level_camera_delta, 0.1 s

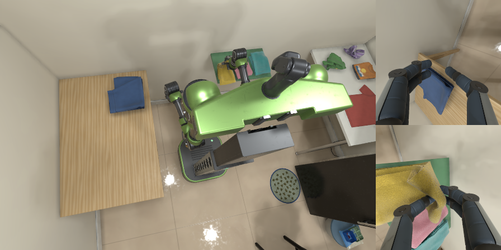R 417 1284 902, -11 76 64, -13 -65 75, 3, tips 0 -10 142, 12 9 146, -12 11 147. L -27 1312 636, -21 79 58, 27 61 -74, 26, tips 0 22 146, 12 -21 146, -12 -21 146. Base. Camera 1524, 8 95 29, 100 -9 0

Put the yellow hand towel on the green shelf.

R496519525493500499497t500525486i500477488m500475487 L500500500500500500499t500501500i500499500m500500500 B500500500
